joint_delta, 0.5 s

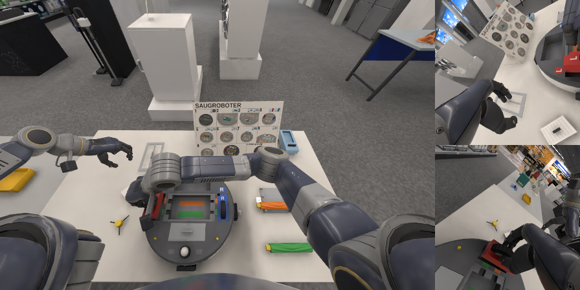R joints -15 61 -75 94 52 -69 13, 255 233 158, 0 -1 -100, 3 100 -1, 13, tips 15 33 124, 23 61 125, 6 61 125, -10 42 56, -22 41 51. L joints 92 90 -102 95 119 -53 -55, 414 386 168, 0 0 -100, -71 71 0, 39, tips 15 -20 124, 24 -74 125, 6 -74 125, -10 -40 66, -21 -39 60. Torso joints 612. Base. Head 0 52. Camera 108 4 666, 61 0 -79, 0 -100 0

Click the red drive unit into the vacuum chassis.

R502494497491508514475488t502519493i499490497m500491496r500500500l500500500 L500500500501500500500499t500500500i500500500m500500500r500500500l500500499 B500500500
